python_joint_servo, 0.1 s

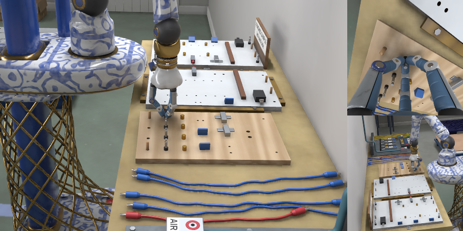R joints 30 31 -10 137 24 13 -62, 300 -192 39, 1 0 -100, 100 0 1, 3, tips 0 -10 147, 9 5 147, -8 4 147. Torso joints 587. Base. Camera 302 -1434 681, 1 88 -47, 100 0 2
arm.servo_j([0.521, 0.540, -0.173, 2.395, 0.425, 0.231, -1.085])
arm.gripper.move(0.003)
arm.move_thumb(0.000, -0.010, 0.147)
arm.move_index(0.009, 0.005, 0.147)
arm.move_middle(-0.008, 0.004, 0.147)
torso.move(0.587)
base.move(0.000, 0.000, 0.000)

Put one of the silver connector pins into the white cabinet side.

arm.gripper.move(0.000)
arm.move_thumb(0.000, 0.001, 0.141)
arm.move_index(-0.005, -0.003, 0.138)
arm.move_middle(0.006, -0.004, 0.138)
